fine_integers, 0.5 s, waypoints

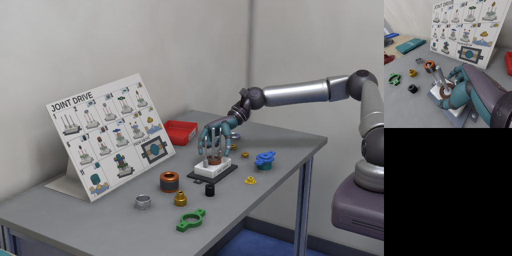R 557 70 70, -29 67 -68, 92 39 0, 44, tips 15 6 125, 15 87 126, 6 44 74, -10 40 66, -21 40 59. Base. Camera -253 1469 749, 50 -79 -35, -84 -54 0
55729,7023,7043,-13215,-19969,-5761,4437,1498,574,12493,1508,8656,12578,601,4366,7366,-977,4003,6555,-2103,3952,5939,0,0,0

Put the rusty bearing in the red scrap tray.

55777,7012,5178,-13295,-19932,-5785,3145,1601,1590,12493,1606,7579,12579,611,4363,7179,-992,3997,6305,-2098,3955,5737,-15,5,0
